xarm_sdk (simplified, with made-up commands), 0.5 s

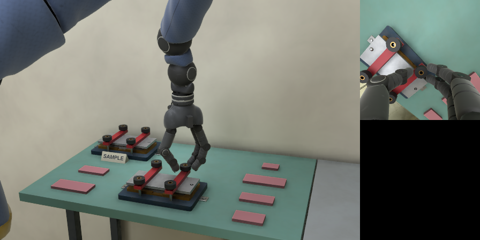R 700 -17 874, 1 0 -100, 95 -32 1, 31, tips 0 -28 176, 15 26 178, -15 26 178. Base. Camera -56 -875 1376, 62 72 -31, 75 -66 -2
arm.set_servo_cartesian([700.5, -17.3, 873.9, 179.7, -0.3, 71.6])
arm.set_gripper_position(174)
arm.move_thumb(0.0, -27.8, 176.1)
arm.move_index(15.2, 25.7, 177.7)
arm.move_middle(-15.2, 26.2, 177.8)
base.move(0.0, 0.0, 0.0)

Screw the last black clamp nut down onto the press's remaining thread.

arm.set_servo_cartesian([700.6, -16.6, 874.4, 179.8, -0.4, 71.2])
arm.set_gripper_position(133)
arm.move_thumb(0.0, -23.8, 176.1)
arm.move_index(15.2, 21.7, 177.7)
arm.move_middle(-15.2, 22.2, 177.8)
